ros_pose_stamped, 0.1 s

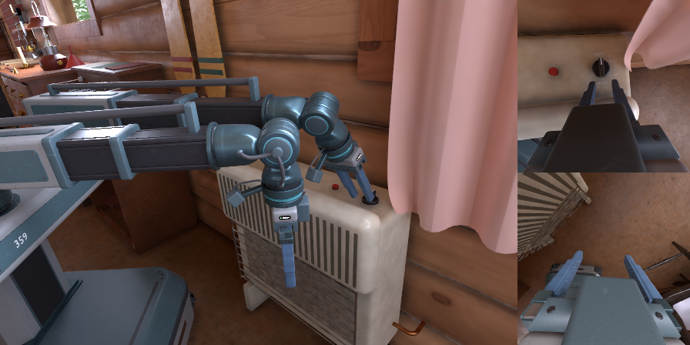R 654 -216 613, 0 0 -100, 0 -100 0, 80. L 829 -33 639, 40 22 -89, 70 -70 13, 30. Camera 662 -686 1032, -8 90 -44, 99 4 -11
right_pose: {position: {x: 0.6544, y: -0.2157, z: 0.6126}, orientation: {x: -1.000, y: 0.000, z: 0.001, w: 0.000}}
right_gripper: {position: 0.0800}
left_pose: {position: {x: 0.8286, y: -0.0329, z: 0.6386}, orientation: {x: -0.893, y: -0.384, z: -0.233, w: 0.026}}
left_gripper: {position: 0.0301}

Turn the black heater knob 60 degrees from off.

right_pose: {position: {x: 0.6544, y: -0.2157, z: 0.6124}, orientation: {x: -1.000, y: 0.000, z: 0.000, w: 0.000}}
left_pose: {position: {x: 0.8360, y: -0.0258, z: 0.6349}, orientation: {x: -0.897, y: -0.386, z: -0.216, w: 0.024}}
